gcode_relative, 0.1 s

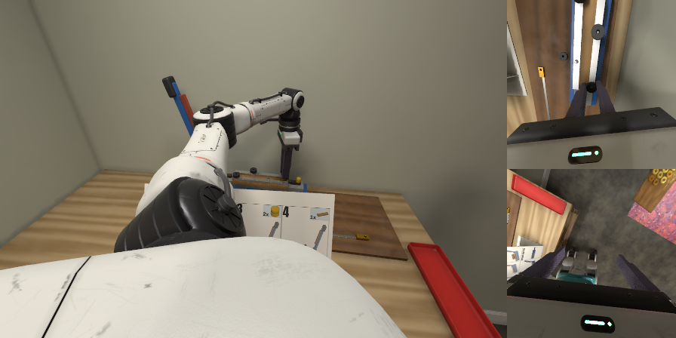R 434 -72 460, 0 0 -100, 0 -100 0, 128. L 320 738 124, 0 0 -100, 11 99 0, 24. Base. Head 80 32. Camera 86 88 564, 15 83 -53, 98 -18 0

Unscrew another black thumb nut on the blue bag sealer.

T2 G91 G1 X-0.4 Y-0.5 Z0.1 A0.2 B0.0 C12.1 S12.8
